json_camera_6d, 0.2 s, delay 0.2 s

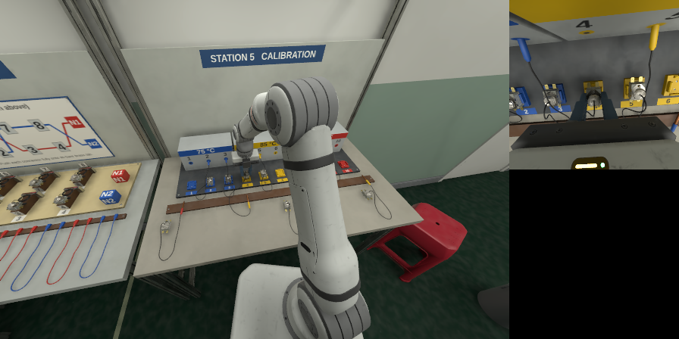R -40 16 794, 0 69 72, 98 -13 13, 25. Base. Head 5 46. Camera 637, 0 -69 -72
{"arm": {"position": [-0.040, 0.016, 0.794], "rotation": [-0.181, -0.710, 0.681, 0.984, -0.130, 0.126], "gripper": 0.025}, "base": [0.000, 0.000, 0.000], "head": [0.089, 0.808]}

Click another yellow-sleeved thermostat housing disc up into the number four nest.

{"arm": {"position": [-0.040, 0.030, 0.809], "rotation": [-0.181, -0.711, 0.680, 0.984, -0.129, 0.126], "gripper": 0.013}, "base": [0.000, 0.000, 0.001], "head": [0.089, 0.808]}
